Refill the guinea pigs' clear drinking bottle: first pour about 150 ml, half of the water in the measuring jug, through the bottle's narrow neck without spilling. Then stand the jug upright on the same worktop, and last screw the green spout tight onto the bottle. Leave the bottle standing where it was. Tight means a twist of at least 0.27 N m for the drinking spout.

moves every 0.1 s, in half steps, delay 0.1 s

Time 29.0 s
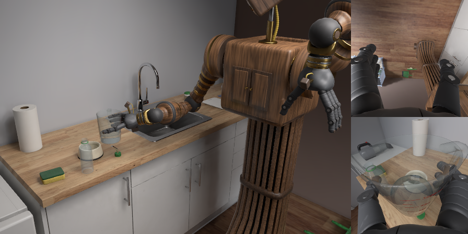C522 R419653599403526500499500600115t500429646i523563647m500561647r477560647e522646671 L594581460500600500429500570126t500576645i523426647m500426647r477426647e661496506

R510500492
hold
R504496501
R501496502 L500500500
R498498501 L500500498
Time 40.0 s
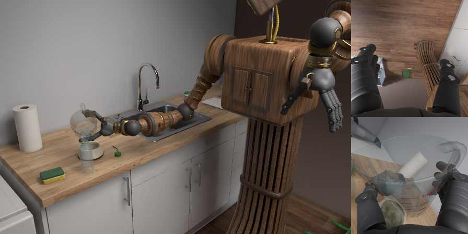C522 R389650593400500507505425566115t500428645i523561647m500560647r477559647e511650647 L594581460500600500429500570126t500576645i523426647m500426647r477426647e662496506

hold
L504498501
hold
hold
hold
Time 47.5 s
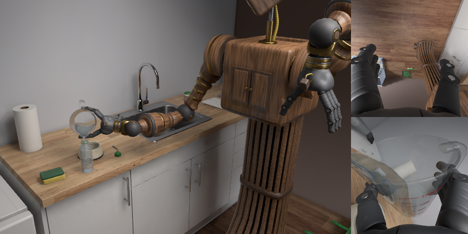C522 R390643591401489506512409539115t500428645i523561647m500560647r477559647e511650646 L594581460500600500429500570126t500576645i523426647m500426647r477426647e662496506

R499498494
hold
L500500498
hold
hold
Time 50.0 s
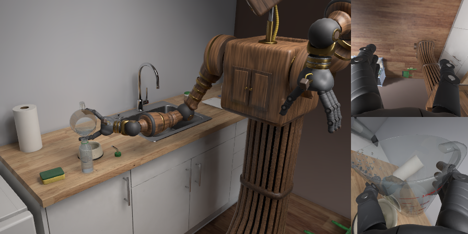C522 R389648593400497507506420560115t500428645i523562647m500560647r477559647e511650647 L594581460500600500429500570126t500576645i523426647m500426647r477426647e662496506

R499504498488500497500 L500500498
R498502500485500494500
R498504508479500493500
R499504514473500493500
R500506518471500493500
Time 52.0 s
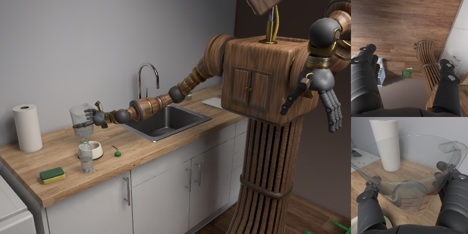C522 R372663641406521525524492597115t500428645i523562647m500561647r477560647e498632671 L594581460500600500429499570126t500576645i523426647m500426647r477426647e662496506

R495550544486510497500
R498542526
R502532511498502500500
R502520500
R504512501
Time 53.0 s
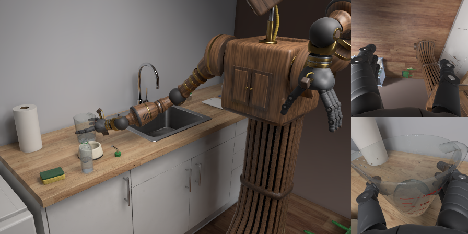C522 R371677649408525529530500595115t500429645i523562647m500561647r477560647e499635667 L594581460500600500429500570126t500576645i523426647m500426647r477426647e662496505

hold
R501500502498500500500t500516504i500487502m500490501r500490501
Rt500506502i500495501m500496501r500496501
R501500504t500499500i500501500m500501500r500501500 L498498501
Rt500498500i500502500m500502500r500502500
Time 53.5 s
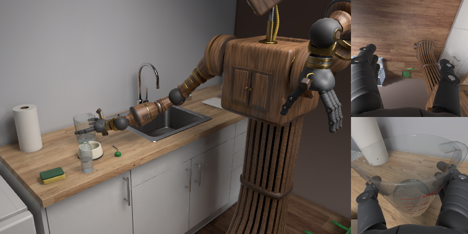C522 R371677649408525529530500596116t500428645i523563647m500562647r477560647e499635667 L594581460500600500429499570126t500576645i523426647m500426647r477426647e661496506

Rt500498500i500503500m500503500r500503500 L500500500
Rt500498500i500504500m500504500r500504500
Ri500507501m500507501r500512500 L503498503
R502498500i500507500m500506500r500510500
R501498502m500506500 L500500500
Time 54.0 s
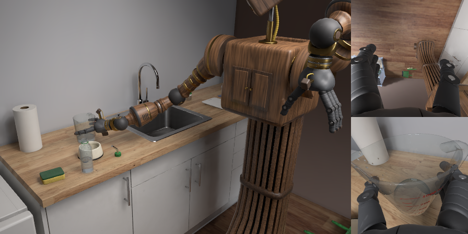C522 R372677649408526529530500596126t500424644i523571647m500569647r477571647e499635667 L595581460500600500429499570126t500576645i523426647m500426647r477426647e662496506

R500500502t500501501
hold
hold
hold
L501498502
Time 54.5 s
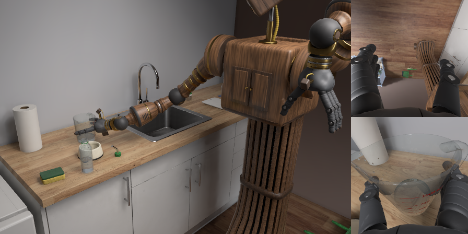C522 R371677649408526529530500595126t500424645i523574647m500574647r477574647e499635667 L594582459500600500429499570126t500576645i523426647m500426647r477426647e662496506

hold
R499500498t500501500
hold
hold
R502498500
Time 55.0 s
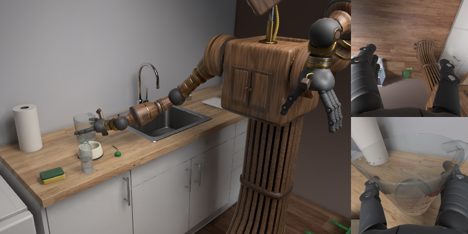C522 R371677649408526529530500595126t500425645i523574647m500574647r477574647e499635667 L594581459500600500429500570126t500576645i523426647m500426647r477426647e662496506

R503498505
R501498502 L501498502
R499498498 L500498498
R499500494
R508498494 L500500498
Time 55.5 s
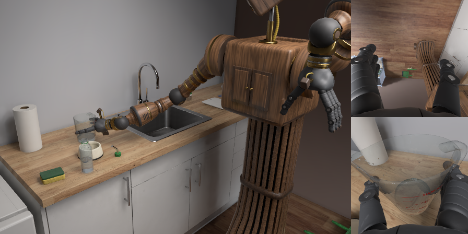C522 R372677650408526529530500595126t500425645i523574647m500574647r477574647e499635667 L594581460500600500429500570126t500576645i523426647m500426647r477426647e662496506

R518492494
R537484490
R555478486
R568472483
R573470481
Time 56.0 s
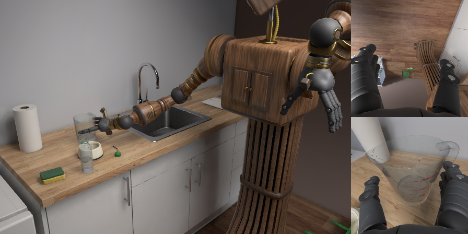C522 R381673646408526529530500596126t500425645i523574647m500574647r477574647e504633676 L594581460500600500429500570126t500576645i523426647m500426647r477426647e662496506

R570472482 L502500500
R563474484
R546482488
R526488494
R511494497
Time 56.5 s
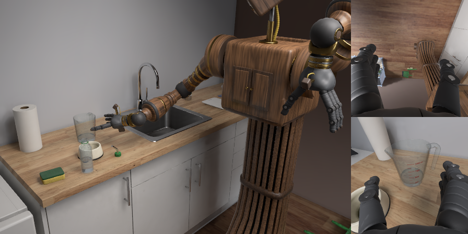C522 R397667641408526529530500596126t500425645i523574647m500574647r477574647e508629685 L595581460500600500429499570126t500576645i523426647m500426647r477426647e661496506

hold
hold
hold
R500500498
hold
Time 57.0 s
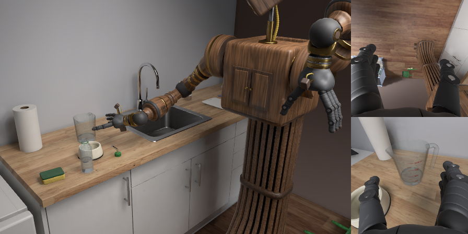C522 R398667641408526529530500595126t500425645i523574647m500574647r477574647e508629685 L594581460500600500429500570126t500576645i523426647m500426647r477426647e662496506

Ri500504498r500504498
Ri500513494r500513493 L500498500
Ri500520489r500517491
Ri500519488r500522486
Ri500516489
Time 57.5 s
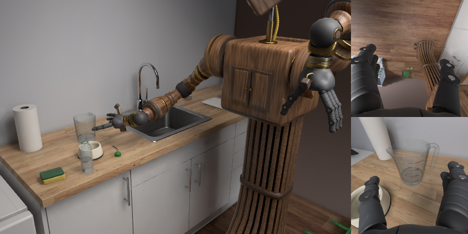C522 R398667641408526529530500596126t500425645i523589639m500574647r477587640e508630685 L594581459500600500429499570126t500576645i523426647m500426647r477426647e662496506

Ri500511492r500512491
R501498502
R500498498i500502498 L502500500
Rt500503500m500497500
R502498492504494501500t500511500m500488500
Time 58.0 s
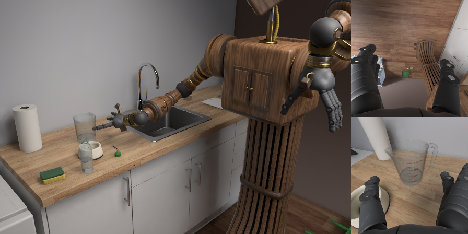C522 R398667641408526529530500595126t500425645i523601631m500574647r477603629e509630685 L595581460500600500429499570126t500576645i523426647m500426647r477426647e662496506

R507496487507486504500t500512500
R513496472513474505500t500510499m500490499
R515496456519464507500t500508499m500491499
R516494442525454508500t500506499m500490499
R518492434529450509500t500506500m500489500
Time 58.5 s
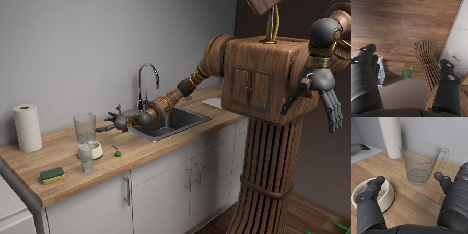C522 R400666632402519509507489599100t500439645i523600632m500557647r477603629e512628689 L594581460500600500429500570126t500576645i523426647m500426647r477426647e662496506

R515492430531448509500t500507500m500488500
R514492427533448510500t500508500m500488500
R515490431533450510500t500508500m500488500 L501498502
R514488433534450512500t500509500m500488500
R511490437536450513500t500509500m500495500
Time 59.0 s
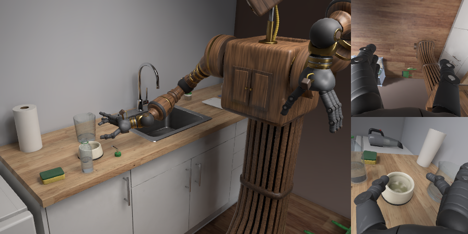C522 R405663611407514467464459584073t500448645i523600632m500540647r477603629e510623692 L595581460500600500429499570126t500576645i523426647m500426647r477426647e662496506

R508492440536452513500t500509500m500495500
R507492444536454513500t500509500m500496500
R508490449538454513500t500509500m500497500
R509488455539454516500t500501500m500497500
R507490461537456517500t500507499i500501499m500486497r500497503
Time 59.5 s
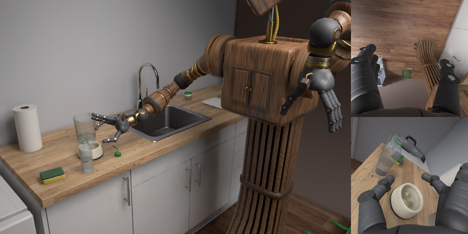C522 R407661595427521435443429541055t500460645i523600632m500533647r477603629e503617692 L594581460500600500429500570126t500576645i523426647m500426647r477426647e661496506

R506492468531464516500t500505500i500503497m500499500r500499500
R503494478526474512500
R502494484522476511500t500503500m500507501r500501499
R501492486522474511500r500504496
R504492491529468515500i500504496r500504496
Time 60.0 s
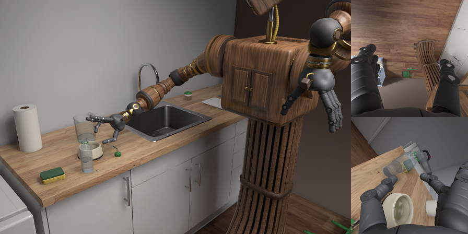C522 R409660588444533424447415502048t500465645i523600632m500531646r477599632e498613691 L594581459500600500429499570126t500576645i523426647m500426647r477426647e662496506

R504490491537462519500r500504496 L501498502
R502492492538458520500 L500498500
R499492496538458520500
R499494504540458522500
R501496513540460522500
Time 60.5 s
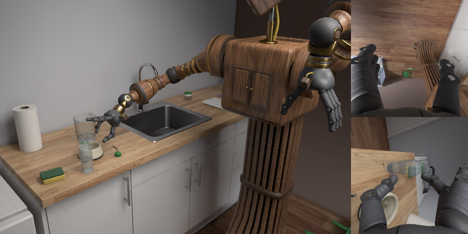C522 R410658587466552422471415456049t500466645i523600632m500532646r477600632e491608688 L594581460500600500429500570126t500576645i523426647m500426647r477426647e662496506

R503498521540460520500 L504500501
R506500526541458518500
R509502531541458516500
R508508535541460516500 L498500500
R510512535542458514500
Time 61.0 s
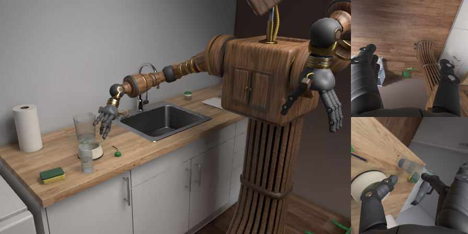C522 R411659594483576437510438422049t500466645i523600632m500532646r477600632e487607684 L595581460500600500429499570126t500576645i523426647m500426647r477426647e662496506

R514516536543458510500
R518518535543458508500
R525522535543458508500 L503498503
R529526532544458505500
R532528528545460503500
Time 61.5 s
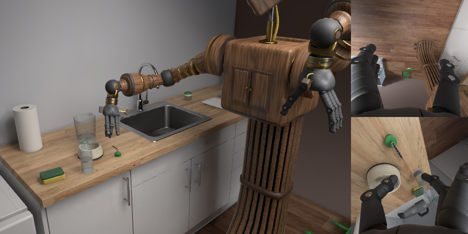C522 R417665604495595468548474416049t500466645i523600632m500532646r477600632e486615676 L595581460500600500429500570126t500576645i523426647m500426647r477426647e662496506

R532526520541464500500
R530522513535470498500
R525516506525480500500
R518508502516488500500
R510502500
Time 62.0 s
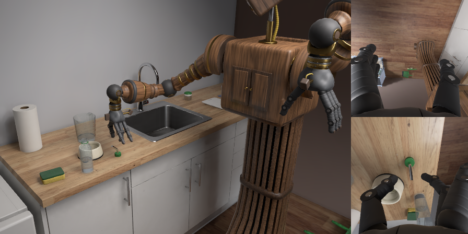C522 R424671609499600498570499429049t500466645i523600632m500532646r477600632e488625666 L594581459500600500429500570126t500576645i523426647m500426647r477426647e661496506

hold
hold
hold
R502498500 L501498502
hold
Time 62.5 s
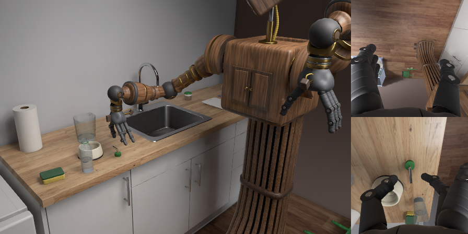C522 R425672609500600500571500429049t500466645i523600632m500532646r477600632e488626666 L594581460500600500429500570126t500576645i523426647m500426647r477426647e661496506

R499506496
R497518495 L500500498
R497536497
R496550499
R498556501 L501498502
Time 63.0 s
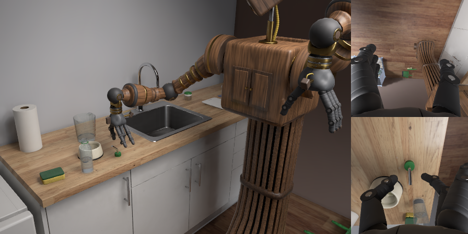C522 R424677608500600500571500430049t500466645i523600632m500532646r477600632e490629663 L594581459500600500429499570126t500576645i523426647m500426647r477426647e662496506

R498556501
R498548501
R500538500 L500500500
R500526500
R500518500
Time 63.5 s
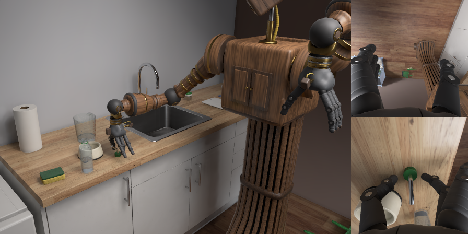C522 R424690608500600500571500430049t500466645i523600632m500532646r477600632e493634659 L594581460500600500429499570126t500576645i523426647m500426647r477426647e662496506

hold
L501498502
R501498502
L500500500
hold
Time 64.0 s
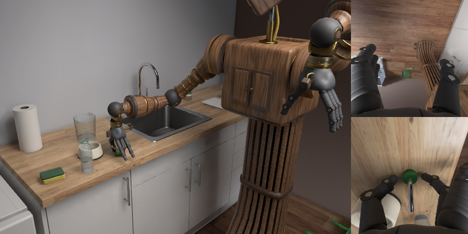C522 R424692608500600500571500430049t500466645i523600632m500532646r477600632e493634659 L595581460500600500429500570126t500576645i523426647m500426647r477426647e662496506

hold
hold
R498500500
L501498502
R500500498
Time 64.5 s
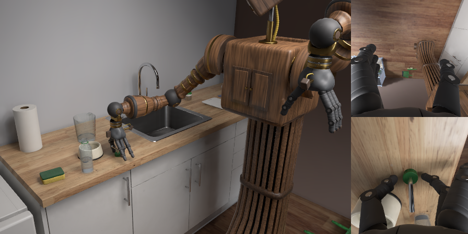C522 R423692608500600500571500430049t500466645i523600632m500532646r477600632e493634658 L594581460500600500429499570126t500576645i523426647m500426647r477426647e662496506

hold
hold
Rt500505500i500503497m500495500r500503497
R502498499
Rt500505500
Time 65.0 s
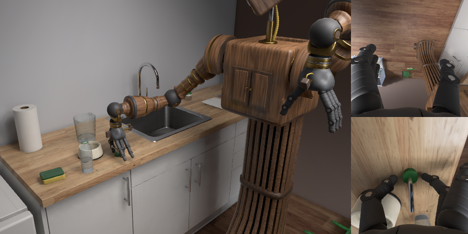C522 R423692608500600500571500430045t500467645i523599632m500530646r477600632e493635658 L594581459500600500429499570126t500576645i523426647m500426647r477426647e661496506

Rt500505500m500495500
Rt500505500m500495500
R500500498t500505500
Rt500505500m500495500
R501500496t500505500m500495500
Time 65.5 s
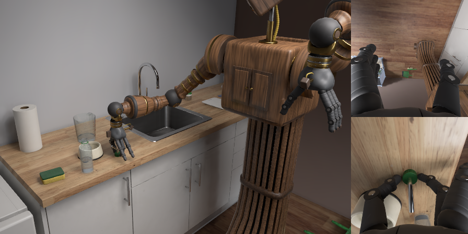C522 R424692608500600500571500430032t500474645i523599632m500524646r477599632e493635658 L594581460500600500429500570126t500576645i523426647m500426647r477426647e662496506

Rt500501500m500499500
Rt500509497i500502498m500487495r500502498
Rt500517494i500499501m500474489r500499501
Rt500524490i500496503m500465483r500496503
R499500504i500494504m500467484r500495504
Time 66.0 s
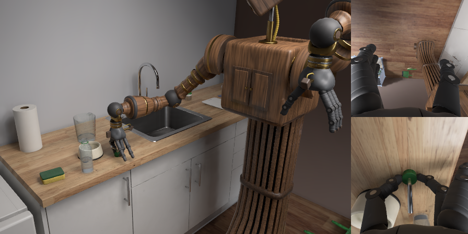C522 R424692607500600500571500430026t500477645i523598634m500521646r477597634e493635658 L594581460500600500429499570126t500576645i523426647m500426647r477426647e662496505

Rt500524490i500494504m500467484r500494504 L498500500
Ri500493504r500493505
R501498502i500493504 L503498503
R501498502500500500500i500493504r500494504
R498494500i500493504r500497502 L498500500
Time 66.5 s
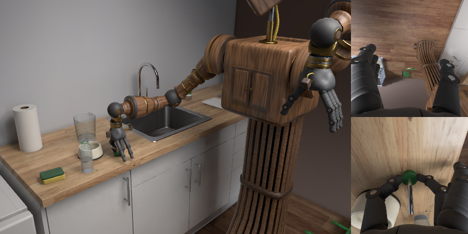C522 R424692607500600500571500430025t500478644i523588639m500520646r477590639e493635658 L595581460500600500429500570126t500576645i523426647m500426647r477426647e662496506

R497484497500498500500i500493504
R491468494500494500500i500493503r500499500
R487450487500488498500
R478432478500480498500i500497501r500499501
R468418470500472500500r500496502
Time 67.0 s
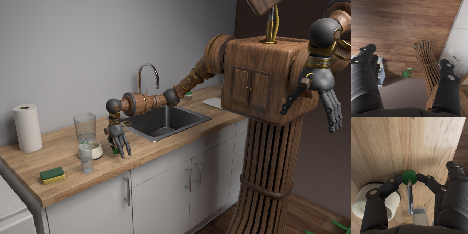C522 R421684605501600500576500435025t500478644i523578645m500520646r477586642e489632655 L594581460500600500429500570126t500576645i523426647m500426647r477426647e662496506

R459410463500466502500r500497502
R454408462498462501500r500500499 L499500498
R448412459497456503500r500500499
R445420456497452505500
R448430450497450503500r500495502
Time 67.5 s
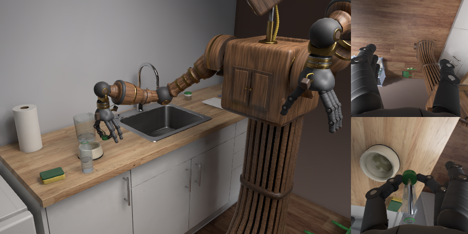C522 R409660595499600498594501466025t500478644i523578645m500520646r477583643e478624638 L594581459500600500429500570126t500576645i523426647m500426647r477426647e662496506

R454440442498446501500
R463456433498446500500 L502500500
R472470429500452498500
R480484431501460496500 L501498502
R487494435501470496500 L500498500
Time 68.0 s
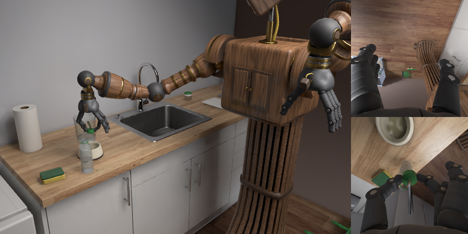C522 R398647578502600496599499513025t500478644i523578645m500520646r477579644e471610614 L594581460500600500429500570126t500576645i523426647m500426647r477426647e662496506

R491500451502482499500
R493504469502492499500 L500500500
R497504487
R499500498500500502500
R501498502
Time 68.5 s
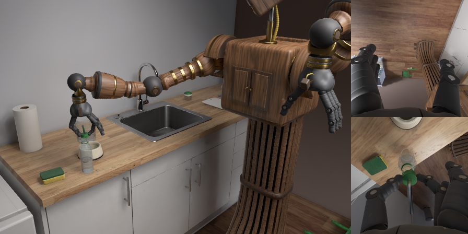C522 R396648568505600498597496525025t500478644i523578645m500520646r477579644e470603605 L594581459500600500429499570126t500576645i523426647m500426647r477426647e662496506

hold
R499500504
R497502503
R497506503
R499508504
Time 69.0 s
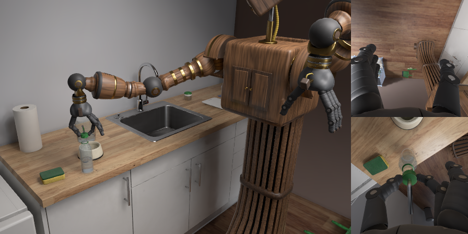C522 R395649568504600498597496525025t500478644i523578645m500520646r477579644e470603605 L594581459500600500429500570126t500576645i523426647m500426647r477426647e662496506

R499510504 L501498502
R497508505
hold
hold
hold
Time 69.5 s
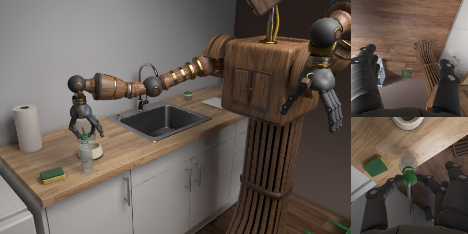C522 R395650569504600498597497525025t500478644i523578645m500520646r477579644e470603605 L594581460500600500429500570126t500576645i523426647m500426647r477426647e662496506

hold
hold
L502498500
R502500499
R502500499
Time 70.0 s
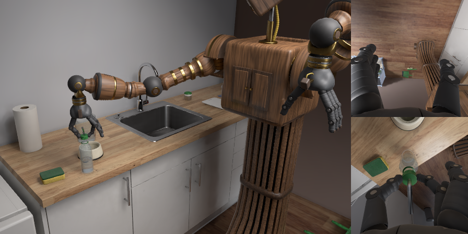C522 R395650569504600498597497525025t500478644i523578645m500520646r477579644e470604605 L594581460500600500429500570126t500576645i523426647m500426647r477426647e662496506

L500500500
hold
hold
R500498498
R499500494 L500500498
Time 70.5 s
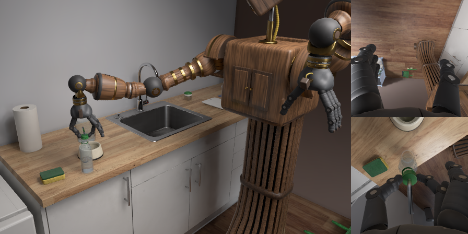C522 R395650570504600498597497525025t500478644i523578645m500520646r477579644e470604606 L594581460500600500429500570126t500576645i523426647m500426647r477426647e662496506

R498500491
R498500491
R499498496
hold
hold
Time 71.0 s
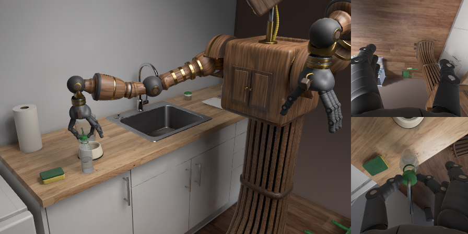C522 R395650568504600498597497525025t500478644i523578645m500520646r477579644e470602604 L594581459500600500429499570126t500576645i523426647m500426647r477426647e662496506

R501498504
hold
hold
hold
R503500503
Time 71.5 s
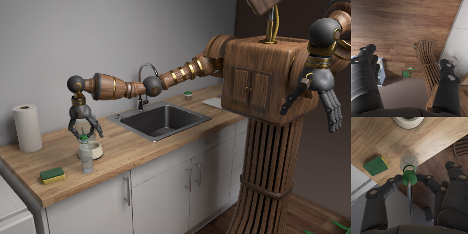C522 R395650568504600498597497525025t500478644i523578645m500520646r477579644e470603604 L594581459500600500429500570126t500576645i523426647m500426647r477426647e662496506

R503502503 L503498503
R501506504 L500500500
R500506502
R498506501
R500506500
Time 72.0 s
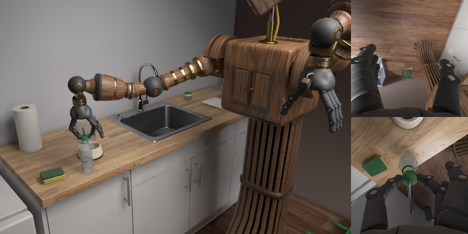C522 R395651568504600498597497525025t500478644i523578645m500521646r477579644e470603605 L594581460500600500429499570126t500576645i523426647m500426647r477426647e661496506

hold
hold
R500504500
hold
hold
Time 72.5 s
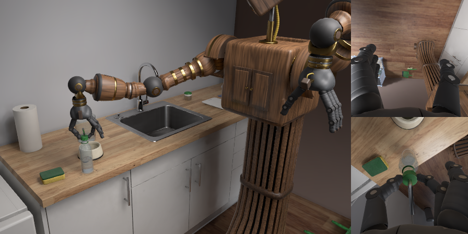C522 R395651569504600498597497525025t500478644i523578645m500521646r477579644e470603605 L595581460500600500429499570126t500576645i523426647m500426647r477426647e662496506

hold
R501504502
hold
R500504502 L500498502
R499506496
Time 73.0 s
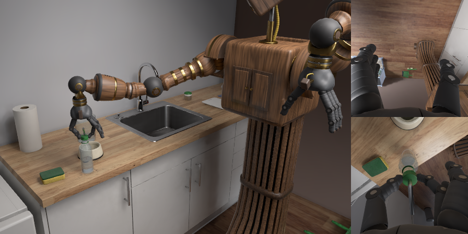C522 R395651569504600498597497525025t500478644i523578645m500521646r477579644e471604605 L595581460500600500429499570126t500576645i523426647m500426647r477426647e662496506

hold
hold
L500498500
R500500502500500500500
R500498502
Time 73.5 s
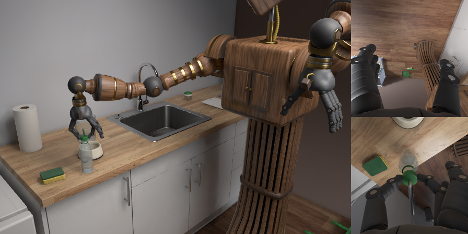C522 R395651568504600498597497525025t500478644i523578645m500521646r477579644e470603605 L595581459500600500429499570126t500576645i523426647m500426647r477426647e662496506

R500498502
hold
R501496504 L502500500
R499496504
R497498505
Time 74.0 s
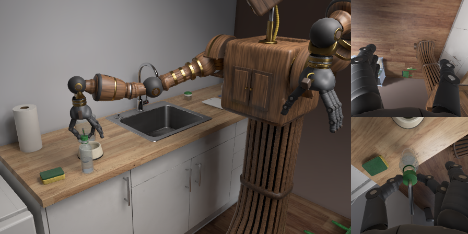C522 R395651568504600498597497525025t500478644i523578645m500521646r477579644e470603605 L595581460500600500429499570126t500576645i523426647m500426647r477426647e662496506

hold
hold
hold
hold
hold
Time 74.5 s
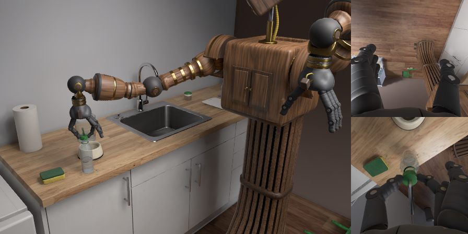C522 R395651569504600498597497525025t500478644i523578645m500521646r477579644e470603605 L594581460500600500429500570126t500576645i523426647m500426647r477426647e662496506

hold
hold
R502500500 L500500502
hold
L502498500
